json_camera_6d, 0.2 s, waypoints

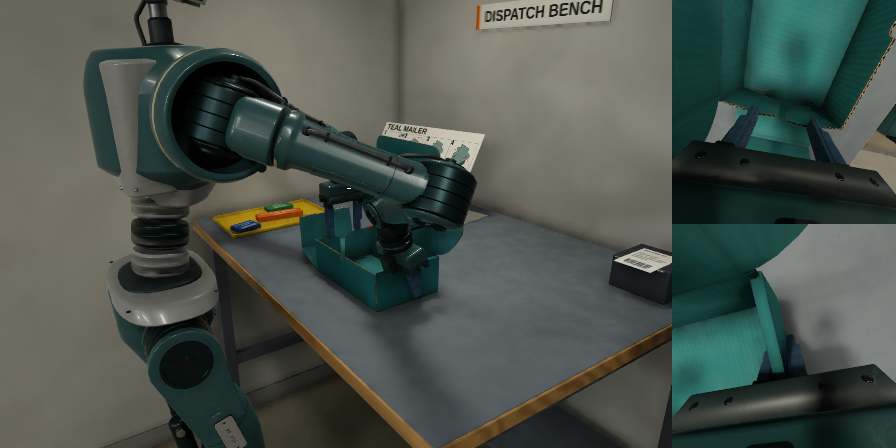R 169 141 1080, 34 81 47, 50 27 -82, 10. L 20 10 1255, 3 95 32, -84 20 -50, 68. Base. Camera 519, -3 -94 -33
{"right": {"position": [0.169, 0.141, 1.080], "rotation": [0.796, -0.519, 0.312, 0.499, 0.269, -0.824], "gripper": 0.010}, "left": {"position": [0.020, 0.010, 1.255], "rotation": [0.541, 0.251, -0.803, -0.840, 0.197, -0.505], "gripper": 0.068}, "base": [0.000, 0.000, 0.000]}

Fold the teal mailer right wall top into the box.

{"right": {"position": [0.169, 0.158, 1.087], "rotation": [0.793, -0.529, 0.302, 0.493, 0.266, -0.828], "gripper": 0.007}, "left": {"position": [0.018, -0.025, 1.245], "rotation": [0.756, 0.141, -0.639, -0.654, 0.199, -0.730], "gripper": 0.108}, "base": [0.000, 0.000, 0.000]}
